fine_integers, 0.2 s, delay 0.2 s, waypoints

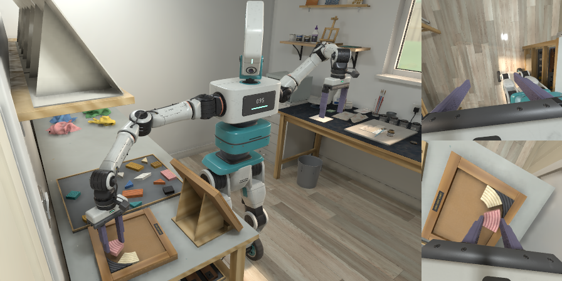R 268 -759 70, 0 0 -100, 30 -95 0, 47. L 340 280 382, 0 0 -100, 0 -100 0, 128. Base. Camera 1079 -902 804, -76 51 -41, 56 83 1
26844,-75851,6987,-31014,-4742,-51,4701,33963,28030,38233,31416,2,0,12800,0,0,0

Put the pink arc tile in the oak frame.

27617,-75973,6557,-30970,-5227,-83,3718,33925,28066,38212,31417,2,-1,12800,-33,0,0
